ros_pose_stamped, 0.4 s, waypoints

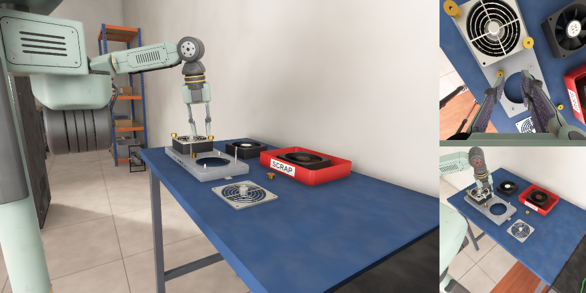R 596 65 120, 16 2 -99, 77 -63 11, 32. Base. Camera 95 -542 255, 68 70 -24, 72 -69 1
pose: {position: {x: 0.5961, y: 0.0654, z: 0.1195}, orientation: {x: 0.900, y: 0.429, z: 0.075, w: 0.024}}
gripper: {position: 0.0318}
base: {forward: 0.0000, left: 0.0000, turn_left: 0.000}

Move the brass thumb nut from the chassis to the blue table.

pose: {position: {x: 0.5780, y: 0.0851, z: 0.1071}, orientation: {x: 0.887, y: 0.462, z: 0.002, w: 0.000}}
base: {forward: -0.0001, left: 0.0002, turn_left: 0.000}
